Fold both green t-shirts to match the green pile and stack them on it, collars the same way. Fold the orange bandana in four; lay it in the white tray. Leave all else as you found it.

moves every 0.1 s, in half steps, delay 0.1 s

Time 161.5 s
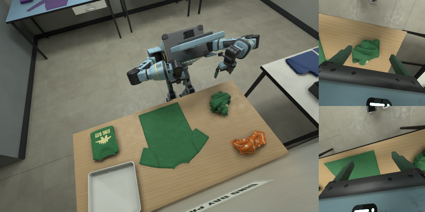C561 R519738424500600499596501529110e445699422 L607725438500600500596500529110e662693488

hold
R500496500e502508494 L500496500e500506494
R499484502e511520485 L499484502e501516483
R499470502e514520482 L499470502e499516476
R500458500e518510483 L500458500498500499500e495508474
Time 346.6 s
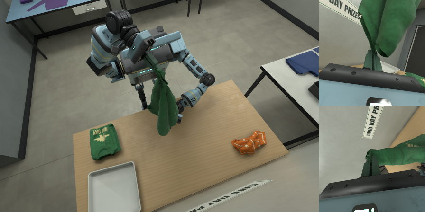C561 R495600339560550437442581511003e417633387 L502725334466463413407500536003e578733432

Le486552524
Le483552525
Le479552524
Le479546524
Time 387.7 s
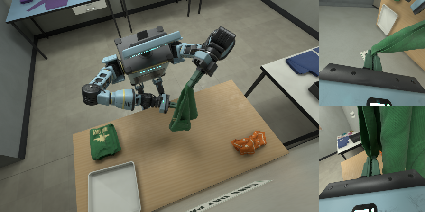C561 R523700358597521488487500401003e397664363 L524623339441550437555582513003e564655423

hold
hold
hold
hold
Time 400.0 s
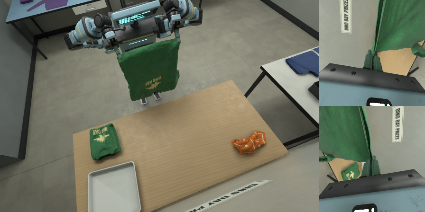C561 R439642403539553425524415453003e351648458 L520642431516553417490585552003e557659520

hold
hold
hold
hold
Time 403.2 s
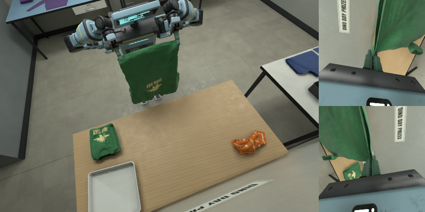C561 R438648405538555426525417451003e350653455 L519648433516555418490584554003e559661521

R496554516505500504500e495542476 L496554516508500501500
R495562517507500503500e491542479 L497562518508500501500
R493568521509500504500e486532488 L495568522510500502500
R492576525510500506500e481526494 L494576526512500503500
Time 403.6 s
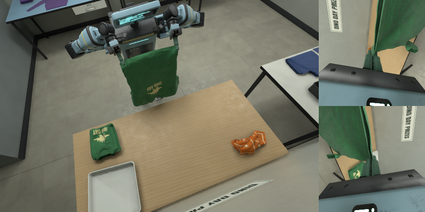C561 R437661409537560429527420446003e348661451 L518661437515560421489580559003e563666523

R490586528512500507500e480526496 L490586528514500504500
R490592530514500508500e483528495 L490592530516498504500
R487598531516500509500e483530495 L488596534518500503500
R487600536518500509500e485530494 L487598536520500504500
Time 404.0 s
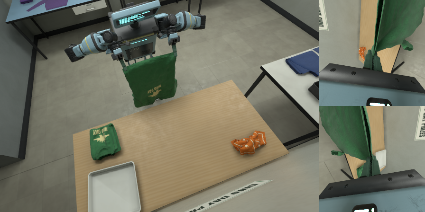C561 R435681415533569435531427439003e344667450 L516681444514569429487573567003e567673524

R486600540518500508500e487530495 L486600540520500504500
R486598540518500508500e484530496 L487598542520500504500
R484594539516500509500 L485594541518500503500
R485588541516500509500 L485590541516500502500
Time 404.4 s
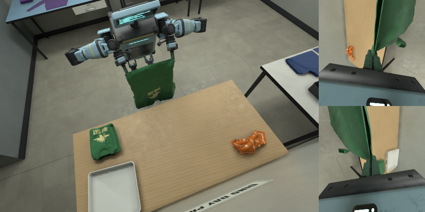C561 R432703424528578444535438430003e341674449 L513703452512578439485562577003e570680526

R485580541514500508500 L486580540514500504500
R486574540512500507500 L488572540514500504500
R487564538511500505500 L488564538512500503500
R488558534509500504500e496516498 L488558534510500502500e507516505
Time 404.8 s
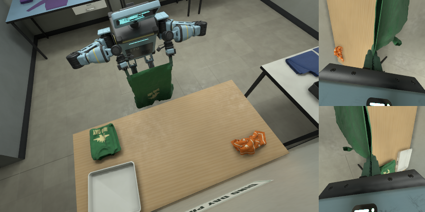C561 R428721434524585453538447424003e340680448 L510721462510585448483553583003e571687527

R490550530508500506500e499512497 L490550530510500502500
R490544528507500505500e499510497 L490544528510500502500
R491540527507500503500 L491540527508500501500
R491534522506500502500 L493532523506500502500
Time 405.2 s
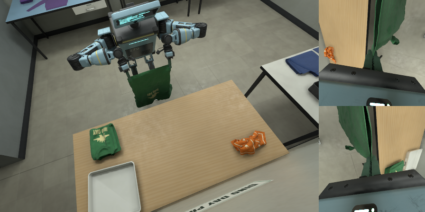C561 R426730440522588457540452422003e339683448 L508730468509588453483548586003e572690527

R495522513504500502500 L496520514
R498506504 L498506504
hold
L500500500
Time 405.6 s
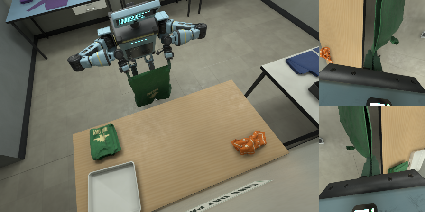C561 R426732441522588458540453421003e339684447 L507732469509588454483547586003e572691528

hold
R500498500
hold
R500498500
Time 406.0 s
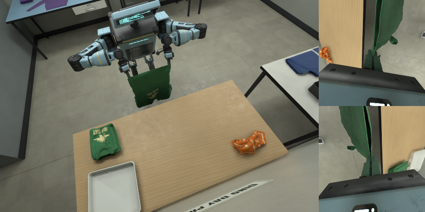C561 R426732441522588458540453421003e339684447 L507732469509588454483547586003e572691528

hold
hold
hold
hold
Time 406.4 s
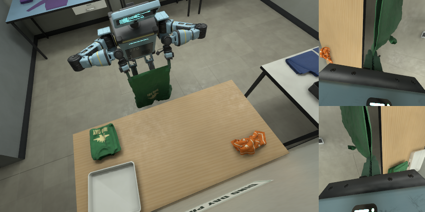C561 R426732441522588458540453421003e339684447 L507732469509588454483547586003e572691528

hold
hold
B501500500
B505500500
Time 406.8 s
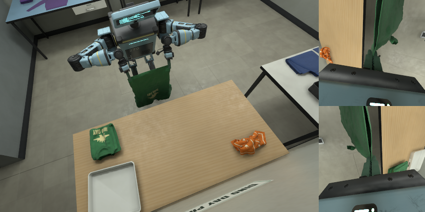C561 R426732441522588458540453421003e339684447 L507732469509588454483547586003e572691527

B513500500
B522500500
B531500500
B538500500
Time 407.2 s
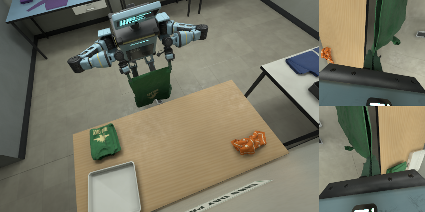C561 R429732433522588458540453422003e342684439 L510732461509588453483547586003e575691519

B545501500
B552501500
R502500496 B557500500
B561500500
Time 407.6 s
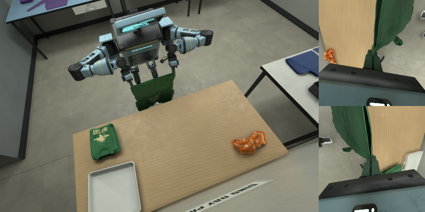C561 R436732412522588458540453422003e349684418 L518732440509588454483547586003e582691498

B565500499
B567500499
B569501500
B569501500
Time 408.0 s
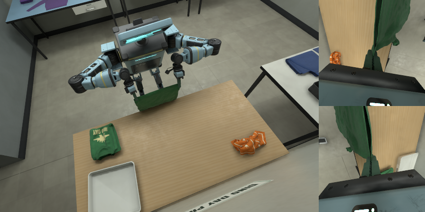C561 R446732384522588458540453421003e359684391 L527732412509588454483547586003e592691471

B569500500
B567500500
B563501500
B560501500
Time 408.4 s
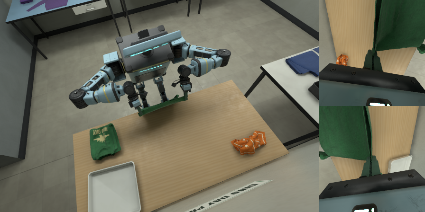C561 R456732356522588458540453421003e369684363 L537732384509588454483547587003e602691443

B555500500
B549500500
B542500500
B535500499
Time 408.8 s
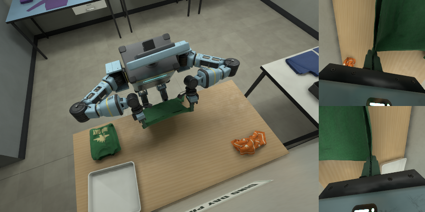C561 R463732335522588458540453421003e376684342 L544732363509588454483547587003e609691422

B527500499
B519500500
B510500501
hold
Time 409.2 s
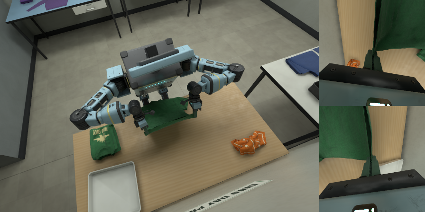C561 R466732326521588458540453421003e379684334 L547732354508588454483547587003e612691413

hold
hold
hold
hold
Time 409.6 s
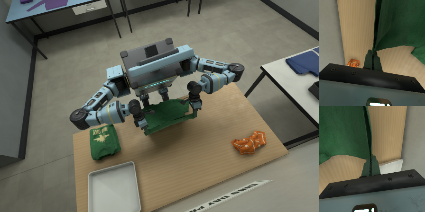C561 R466732327522588458540453421003e379684334 L547732355509588454483547586003e612691414

hold
hold
hold
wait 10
R504508491502502501500 L504506491502498501500
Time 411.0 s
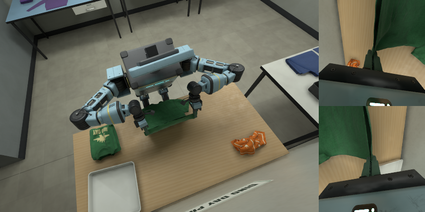C561 R466732327522588458540453421003e379684334 L547732355509588454483547586003e612691413

R506514481506504500500 L508514482505496504500
R508518475506504500500 L510520476507496505500
R509520473506504500500 L511520474505496504500
R509522473509504499500 L509520473505496504500
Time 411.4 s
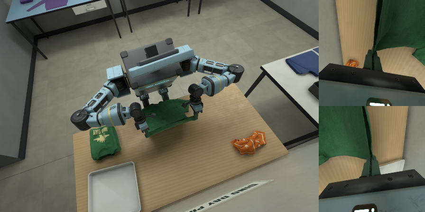C561 R468735322520590461538457418003e381686333 L549736350507590457479543588003e612693412

R510524472509506499500 L510522472507494503500
R511528468508506501500 L513526469508494506500
R512528466511506500500 L514530467508494506500
R513530462511508500500 L515532463508494506500
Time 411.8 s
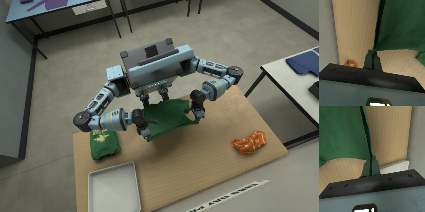C561 R470741315518593468534463414003e383690331 L552741343506593463473537589003e611696410

R512534460511508500500 L514534460510492506500
R513538458513506501500e524510490 L516538457510494506500
R517540455514504504500 L517540455511496505500
R517542455514502504500 L516542457513498505500
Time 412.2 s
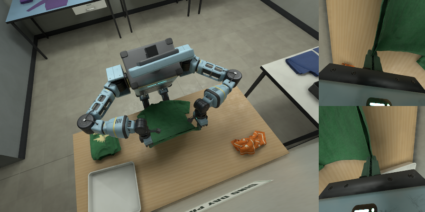C561 R473749306515596476530472409003e389692329 L555749334503596471468528590003e608700405

R515546454514500504500 L516546457513500505500
R515546454512498503500 L517546455514500504500
R515544454511498505500 L517546455514500504500
R514544456513500505500 L516544457513500505500
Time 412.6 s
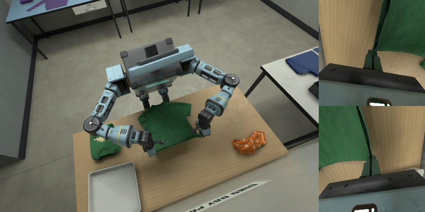C561 R476758297513598485532481407003e397698326 L558758325500598480467518593003e603704398

R516542457513500505500 L515542459513502505500
R515540459514500504500 L513540458513502505500
R514536460514500504500 L512536460514500504500
R512532462513500505500 L513532464514500504500
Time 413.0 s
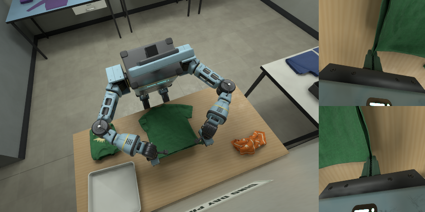C561 R480769287509600497532494406003e408703324 L561768315495600492467506594003e595708390

R513530464511500505500 L514530467514500504500
R511528468511500505500 L513528469511500505500
R510524472509500504500 L510524472511500505500
R509520473509500504500 L509522473510500502500
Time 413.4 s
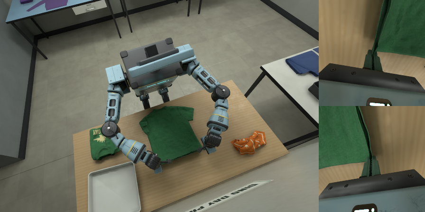C561 R482775280505600506532504405003e420707324 L564774308491600502468496595003e586711382

R507518473507500503500 L508518475508500501500
R508518475506500502500 L510518476506500500500
R507516479506500502500 L508516480506500502500
R504508486 L505508489
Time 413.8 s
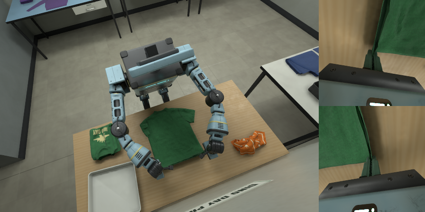C561 R484778275504599511533510406003e433710326 L565778303490599507468490594003e574713375

hold
hold
L500500500
hold
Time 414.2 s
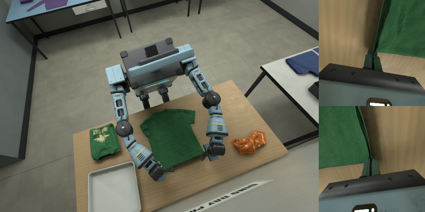C561 R484779274503599512532511406003e435710326 L566779302490599507468490594003e573713375

hold
R500502500
R499502502
hold
hold
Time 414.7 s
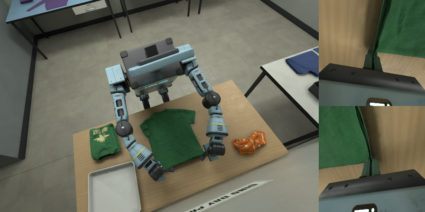C561 R484779274503599512532511406003e434710326 L566779302490599507468490594003e573713375

hold
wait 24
R498502499498500499509 L500502500500500500510
R499504497498500499523 L501504498498500499523
R501502498498500499500 L501504498496500498500
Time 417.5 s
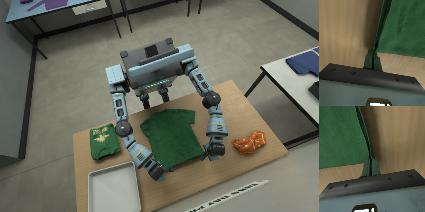C561 R484779274503599511532510406013e433710326 L566779302490599507468490594012e573713375

R503502499496500498520 L501502498496500498521
R502500496493500497500 L503500497494500498500
R501500492489500495500 L503498493491500496500
R507498479483500495500 L507498479483500495500
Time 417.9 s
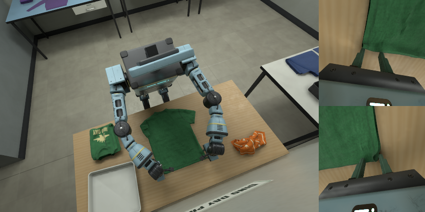C561 R484780274505600507533505406040e430710325 L566779302492600503468494594041e576713377

R512494466477502493500 L510494465477500493500
R512476466475502492500 L514476467473498491500
R507458477475500492500 L508458475473500491500
R502446490481490494500 L505448489482510492500
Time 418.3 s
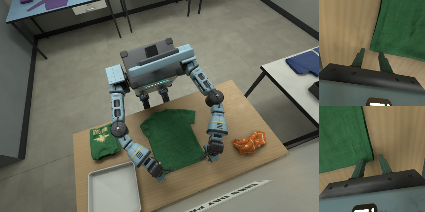C561 R486775267511599488532485406040e424707324 L569774295498599483468515593041e582711380

R497446501489480500500 L502448501492520492500
R487452510496472505500 L504452512500528494500
R479458519499466508500 L504458521505534493500
R468462530501466509500 L506462533507534494500
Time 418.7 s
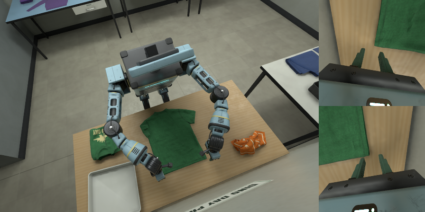C561 R484764269511598485550481415040e417701324 L569764297500598481488518598041e587705383

R461464538502466510500 L505464541507534494500
R454472544502466510500e445474503 L509470547507532494500
R450476547501468507500e439474507 L509474551507530494500e535478530
R446480551501472507500 L508480555506528496500
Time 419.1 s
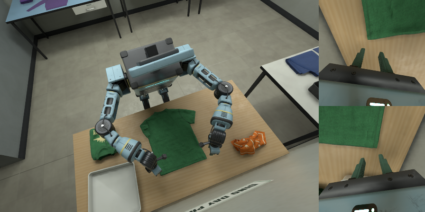C561 R476758277509599488569486429040e405696324 L571758305501599485510515598041e595701388

R446480551501474507500 L508480555506526496500
R446490551503476508500 L508490555506524496500
R450492548501478507500 L508492553506522496500
R452496547502482505500 L507494551505520498500
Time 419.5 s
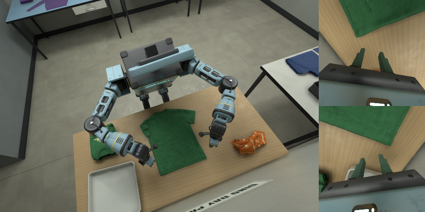C561 R464754288506599490582490443040e391693328 L572754318502599489530510595041e602699396

R456496544502484505503 L506496548503518497500
R456496543502484505500 L507496546503516497500
R461498538500486504500 L507498542503512497500
R476500522501492503500 L503500525503508499500
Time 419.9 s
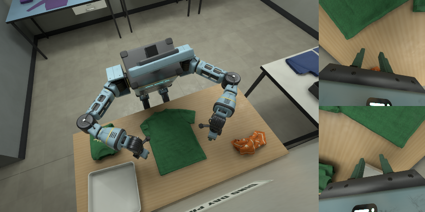C561 R454753297503600491589493454043e381693332 L574753328503600491542507590041e607698404

R492502508
hold
hold
hold
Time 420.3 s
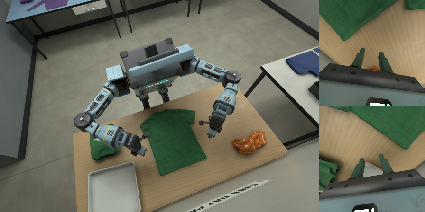C561 R452754299503600492590494456043e380693332 L574753330503600492544506589041e607698404

B499495500
B499487499
B500481499
B500480499
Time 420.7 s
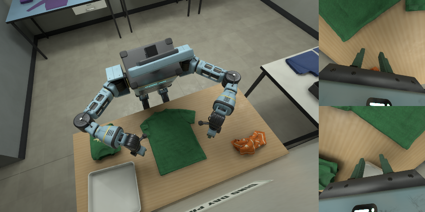C561 R449753299502600492590494456043e375693331 L571753329503600492544506589041e603698402

B500486499
hold
hold
hold
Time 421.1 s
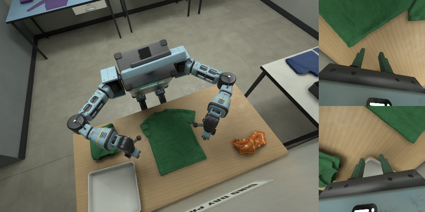C561 R443754297503600492590494456043e372693330 L565753327503600492545506589041e599698401

hold
hold
hold
hold
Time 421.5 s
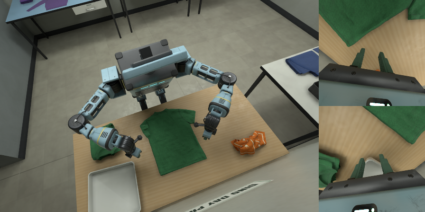C561 R444754297503600492590494456043e372693330 L566753327503600492545506589041e599698401

R513504495500494500500 L482500508500506500500
R522506488500490500500 L462500514502510501500
R528508485499488502500 L454502518502512501500
R530508486497486501500 L451502519502514501500
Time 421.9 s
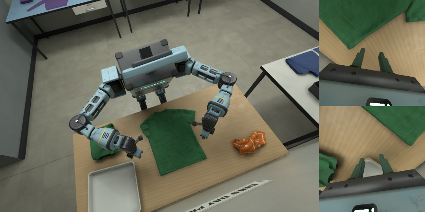C561 R447754295503600492592494460043e376693328 L560753329502600492549506587041e599698400

R532510485497484501500 L447502519503516499500
R535510482497482501500 L441502521504516500500
R538510481499482502500 L436504523504518502500
R538512481499480502500 L429504525504520502500
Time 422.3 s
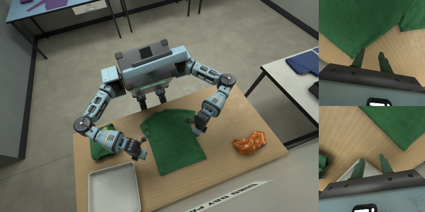C561 R455757292502600491596495472043e384695325 L548754334502600494559504581041e596699397

R541514480497478501500 L424504527504522502500
R541514478497476501500 L418506526504522500500
R542516476497476501500 L411508528504524500500e465500459
R540518476497474501500 L406510528504526502500e459500457
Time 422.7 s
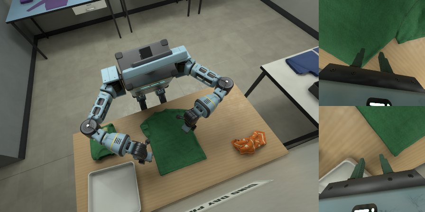C561 R465760286503600491600497491043e394696323 L528755340501600497573501568041e590700389

R540518477497474501500 L403510529504526502500
R537518479497476501500 L402510529504524502500
R535518478498480499500 L401512526504520502500
R533518479501484498500 L401512524502516501500
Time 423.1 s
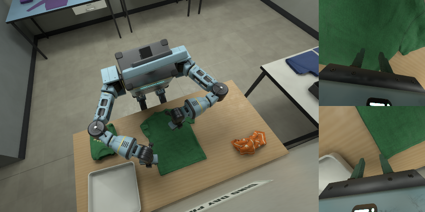C561 R472764282503599490600498508043e403699321 L510757346500600499583500555041e578701378

R532518481501486498500 L402514522500512500500
R529518482498488499500 L405518521500512500500
R527518483498488499500 L410520519500512500500
R524516484498490499500 L414518519499512502500
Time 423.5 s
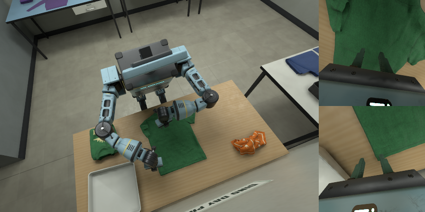C561 R479768278505599491598497518043e411702321 L488761351500600500589500546041e561704369

R521514485498490499500 L420518516499510502500
R518514488500490500500 L427518515500510500500
R515514491501492498500 L434516512500508500500
R513512490499492497500 L440516510499508502500
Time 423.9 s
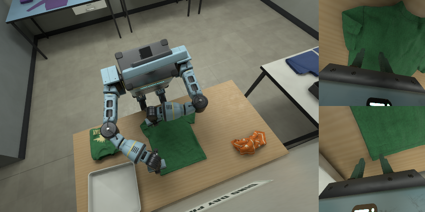C561 R483771275506599491596496526043e417704322 L471765354500600500592500539041e546707364

R510510491498492499500 L445516508499508502500
R509510493500494500500 L449514509500506500500
R508510492500494500500 L453512509500506500500
R505508493 L458512507500506500500
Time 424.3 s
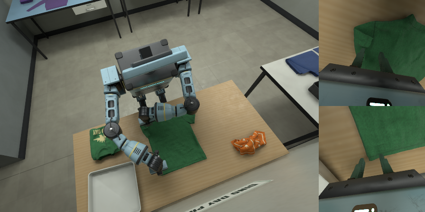C561 R485774273507599492595496532043e420706322 L458768357500600500594500534041e535709363

R503504497500498500500 L475508503
R503502499500498500500
hold
R500500500
